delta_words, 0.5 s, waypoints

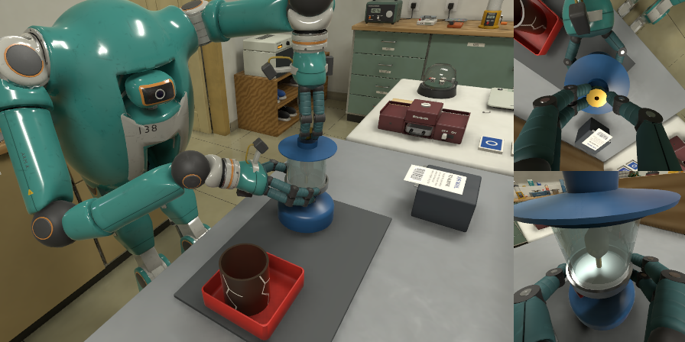R 74 398 592, 91 33 24, 25 1 -97, 82, tips 0 -52 145, 12 50 146, -12 45 147. L 83 277 599, 0 100 -1, -7 1 100, 20, tips 0 17 145, 12 -19 146, -12 -21 147. Base. Camera 500, -3 53 85, 100 5 0

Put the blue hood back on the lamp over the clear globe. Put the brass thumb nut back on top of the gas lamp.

R right 0 tipnear 1 close 14t500514500i500484499m500492499 L down 2 ccw 17 open 10t500506500i500495500m500496500 B500500500
